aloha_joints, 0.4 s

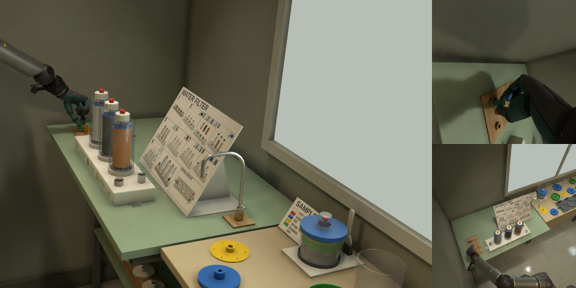R joints -67 58 -39 77 4 18 7, 592 384 43, 24 -35 -91, 82 57 0, 3, tips 15 33 124, 16 58 126, 6 44 69, -10 40 61, -21 40 55. Torso joints 627. Base. Camera 90 -1597 744, 46 82 -35, 89 -46 8
[-1.164, 1.019, -0.675, 1.349, 0.072, 0.318, 0.118, 0.03, 0.015, 0.033, 0.124, 0.016, 0.058, 0.126, 0.006, 0.044, 0.069, -0.010, 0.040, 0.061, -0.021, 0.040, 0.055, 0.627, 0.000, 0.000, 0.000]

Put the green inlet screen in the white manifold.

[-1.178, 0.908, -0.714, 1.365, 0.054, 0.420, 0.113, 0.00, 0.016, 0.043, 0.121, 0.018, 0.048, 0.122, 0.006, 0.044, 0.065, -0.009, 0.041, 0.057, -0.021, 0.040, 0.052, 0.627, 0.000, 0.000, 0.000]
